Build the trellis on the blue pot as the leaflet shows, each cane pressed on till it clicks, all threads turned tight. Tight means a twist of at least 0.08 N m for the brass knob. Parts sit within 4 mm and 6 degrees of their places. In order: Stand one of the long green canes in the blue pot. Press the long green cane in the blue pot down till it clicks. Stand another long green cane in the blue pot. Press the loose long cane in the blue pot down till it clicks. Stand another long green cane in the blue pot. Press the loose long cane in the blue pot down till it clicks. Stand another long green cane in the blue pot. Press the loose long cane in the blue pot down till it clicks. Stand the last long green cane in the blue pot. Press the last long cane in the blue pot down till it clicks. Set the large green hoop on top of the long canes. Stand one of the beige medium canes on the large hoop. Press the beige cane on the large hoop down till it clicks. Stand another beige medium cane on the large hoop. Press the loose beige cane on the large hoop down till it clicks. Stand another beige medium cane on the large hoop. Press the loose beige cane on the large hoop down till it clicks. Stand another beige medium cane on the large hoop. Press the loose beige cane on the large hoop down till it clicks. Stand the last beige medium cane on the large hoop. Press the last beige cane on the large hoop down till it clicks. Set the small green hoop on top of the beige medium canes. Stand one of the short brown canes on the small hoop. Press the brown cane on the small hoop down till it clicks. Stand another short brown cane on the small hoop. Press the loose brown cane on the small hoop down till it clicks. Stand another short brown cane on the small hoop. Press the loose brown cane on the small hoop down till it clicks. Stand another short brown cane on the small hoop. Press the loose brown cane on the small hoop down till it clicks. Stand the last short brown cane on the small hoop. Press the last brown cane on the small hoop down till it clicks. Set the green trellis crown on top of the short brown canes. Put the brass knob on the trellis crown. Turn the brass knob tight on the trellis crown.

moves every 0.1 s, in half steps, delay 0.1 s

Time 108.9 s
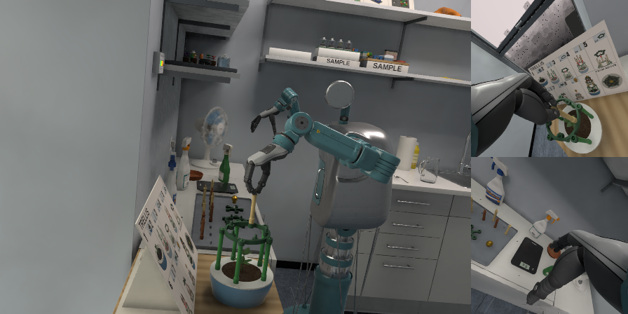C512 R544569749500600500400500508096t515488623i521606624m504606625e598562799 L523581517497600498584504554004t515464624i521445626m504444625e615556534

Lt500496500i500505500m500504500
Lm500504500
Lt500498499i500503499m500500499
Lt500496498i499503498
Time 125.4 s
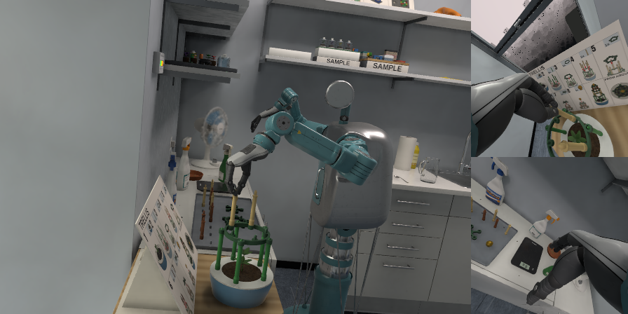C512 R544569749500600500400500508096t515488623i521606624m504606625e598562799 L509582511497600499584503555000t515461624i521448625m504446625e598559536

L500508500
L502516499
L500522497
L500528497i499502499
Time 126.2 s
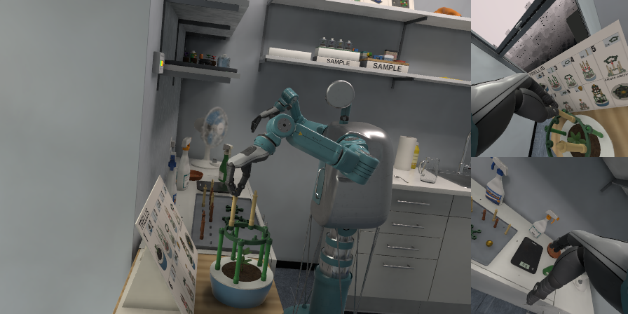C512 R544569750500600500400500508096t515488623i521606624m504606625e598562799 L509583512495600498583505555000t516461624i521450625m504449623e600559536

L499534496
L500524497
L499514498
L499506498
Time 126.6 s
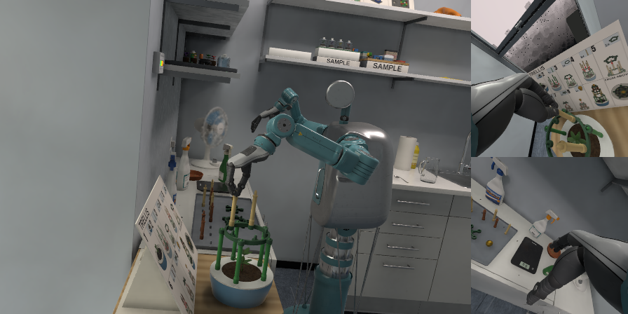C512 R544569749500600500400500508096t515488623i521606624m504606625e598562799 L509583512496600498584504555000t516461624i521450625m504449623e599559536

L500502497
hold
L502504499500500500500
hold
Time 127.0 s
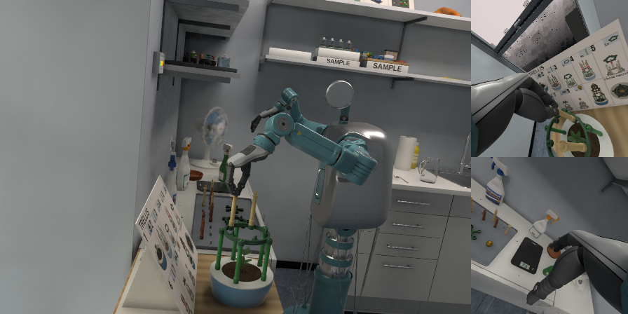C512 R544569749500600500400500508096t515488623i521606624m504606625e598562799 L509582512497600498584503555000t516461624i521449626m504449624e599559536

hold
L499502498t500496499i500502499
Lt500499500i500501500
L500500497t500501500i500499500
Lt500501500i500498500m500498500
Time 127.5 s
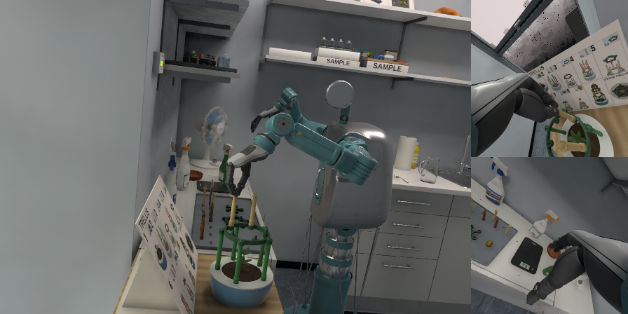C512 R544569749500600500400500508096t515488623i521606624m504606625e598562799 L509582512497600498584503555000t516462625i521449626m504449624e599559536

L500498500t500502500i500497500m500498500
L500498500t500502500i500494501m500496500
L500496500t500506499i500489500m500493500
Lt500509499i500483498m500487500
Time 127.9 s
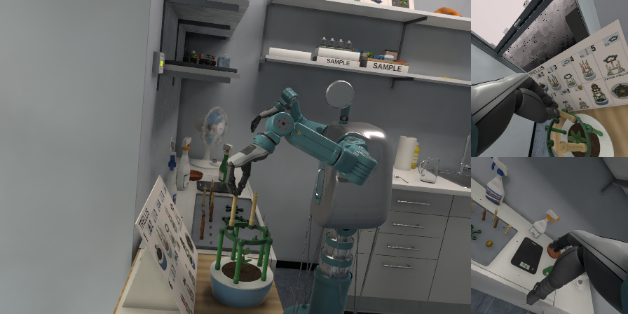C512 R544569749500600500400500508096t515488623i521606624m504606625e598562799 L509582511497600498584503555001t516464625i521450626m504446624e598559536

L500496500t499506500i500480498m500489501
L498490501i500492499m500495501
L499472508500502500500i500500501
L498462524
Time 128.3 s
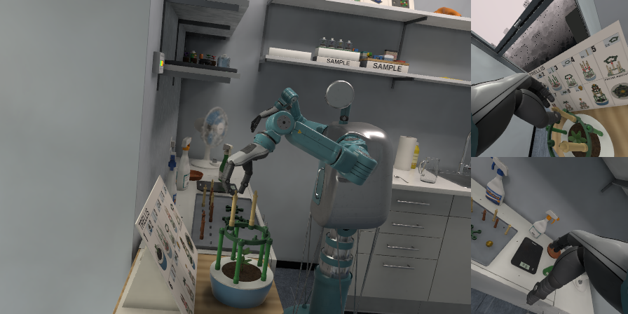C512 R544569749500600500400500508096t515488623i521606624m504606625e598562799 L509580512497600498584503555023t515471624i521432625m504434625e597559536

L493480558500506500500
L488506588500510500500
L486526602500512500500e503500498
L485532605500514500500e499500498
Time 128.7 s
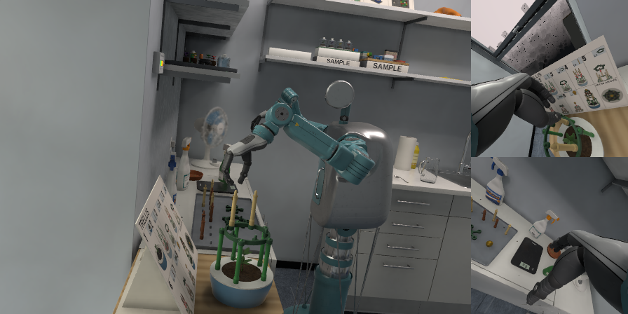C512 R544569749500600500400500508096t515488623i521606624m504606625e598562799 L507577525497600498586504550021t515471625i521435625m504435625e597559537

L487532604502516499500e491502502
L487534604502518499500
L485534605503518500500
L486534607502520499500
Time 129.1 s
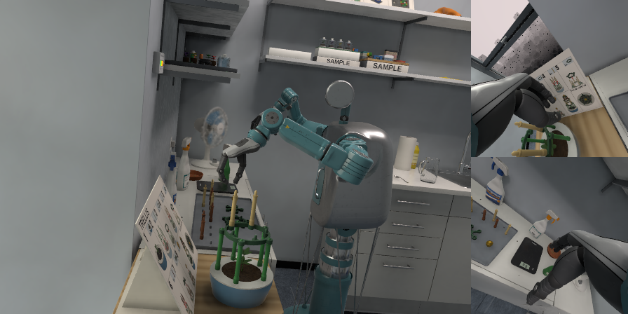C512 R544569749500600500400500508096t515488623i521606624m504606625e598562799 L504584548497600498592503540021t515471625i521435625m504435625e594560537

L487532604500520500500
L485534605500520500500
L485534605500520500500
L487532604500522500500
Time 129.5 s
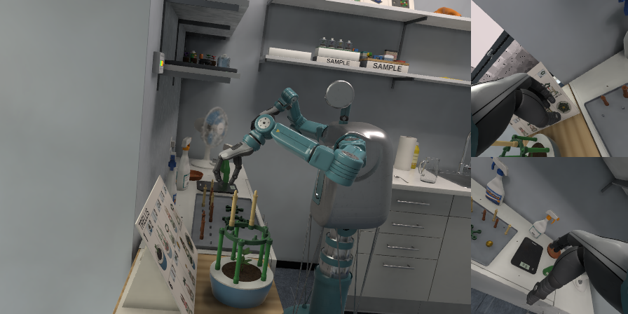C512 R544569749500600500400500508096t515488623i521606624m504606625e598562799 L502591567497600499596503528021t515471625i521435625m504435625e588562539

L487532604503522500500e455512523
L487534604503522500500e451512528
L485534605500522500500e448516533
L485534605500522500500
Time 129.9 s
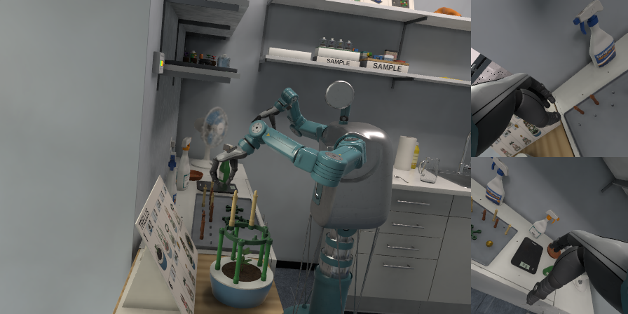C512 R544569749500600500400500508096t515488623i521606624m504606625e598562799 L499598589497600500599503512021t515471625i521435625m504435625e578566545

L487532604500520500500
L486532602500520500500
L487534604500518500500
L485534605501518502500
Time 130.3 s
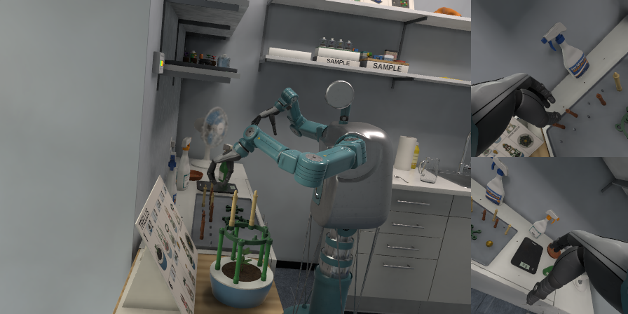C512 R544569749500600500400500508096t515488623i521606624m504606625e598562799 L495606614497600500600503495021t515471625i521435625m504435625e564572557

L485532605501516502500
L486532602500516500500e454516566
L487532601500514500500e458512568
L488530595500512500500
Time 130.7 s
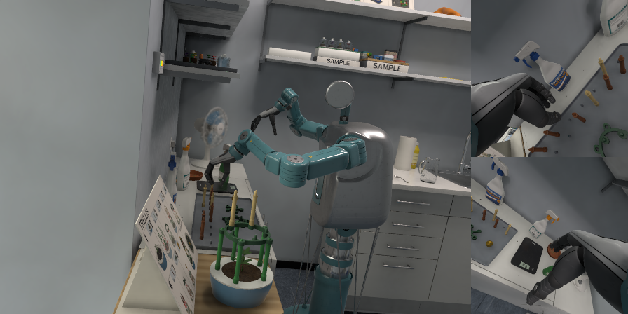C512 R544569749500600500400500508096t515488623i521606624m504606625e598562799 L492613637497600500599503483021t515471625i521435625m504435625e554576571

L491524576501508502500
L493518555501506502500
L496510528
hold
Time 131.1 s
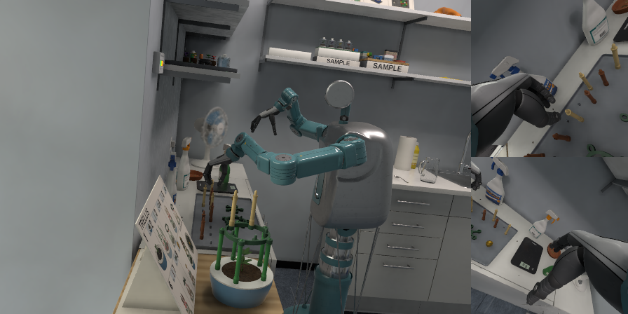C512 R544569749500600500400500508096t515488623i521606624m504606625e598562799 L490617651497600501597503478021t515471625i521435625m504435625e549578581

hold
L500500500
hold
L500516500
L498546501
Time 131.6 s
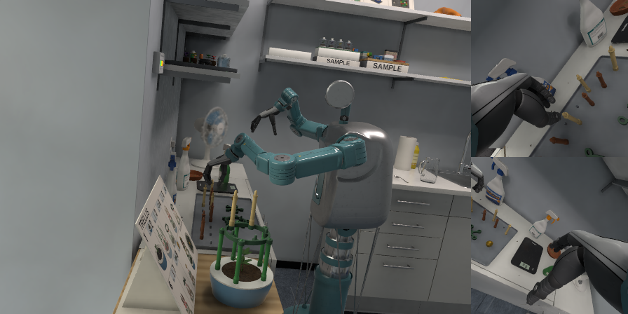C512 R544569749500600500400500508096t515488623i521606624m504606625e598562799 L490618652496600501597504478021t515471625i521435625m504435625e549579581

L498568501
L498570501
L500556500
L502538499e503510500
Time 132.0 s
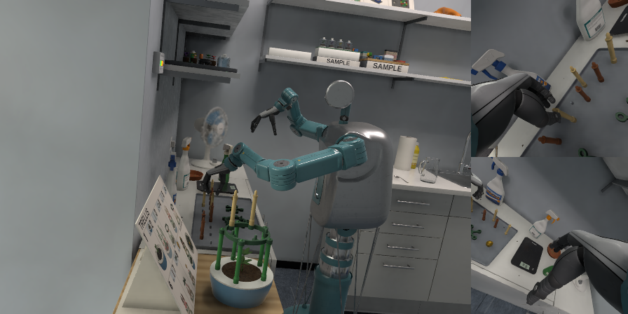C512 R544569749500600500400500508096t515488623i521606624m504606625e598562799 L490631652497600501597503478021t515471625i521435625m504435625e551586582

L500520500
hold
hold
hold
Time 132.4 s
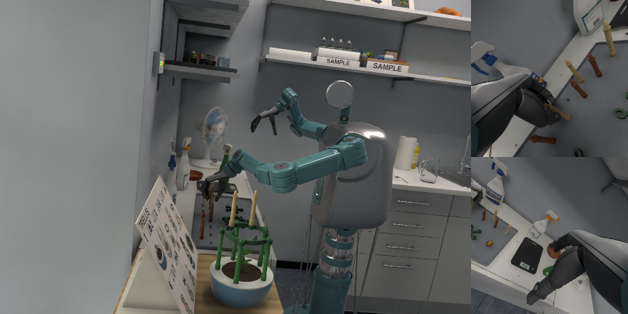C512 R544569749500600500400500508096t515488623i521606624m504606625e598562799 L490635652496600501597504478021t515471625i521435625m504435625e551586582

Lt500496500i501503500m500504500
hold
Lt500496500i501503500m500504499
Lt500495500i500503500m500505499
Lt501495500i500503500
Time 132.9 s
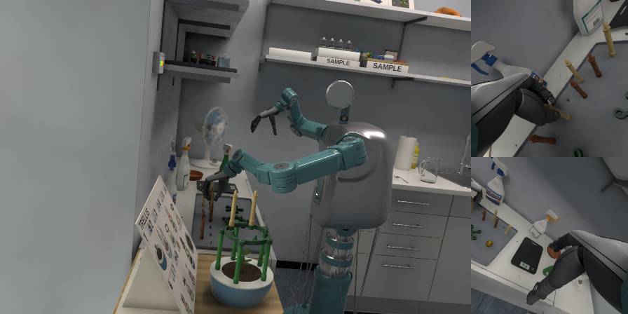C512 R544569749500600500400500508096t515488623i521606624m504606625e598562799 L490635652496600501597504478012t515466625i522438625m504440624e551586582

Lt501495500i500503500m500504499
Lt501496500i500504500m501505499
Lt500494499i499504499
Lt500492498i499505498m501505498
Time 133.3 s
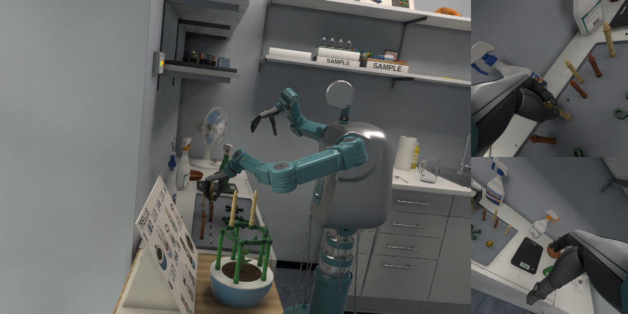C512 R544569749500600500400500508096t515488623i521606624m504606625e598562799 L490634652496600501597504478005t516463625i522442625m504444624e551586582

Lt500491497i499506497m500506497
Lt499491497i500506498
Lt498490497i500505499m500506497
Li500504500
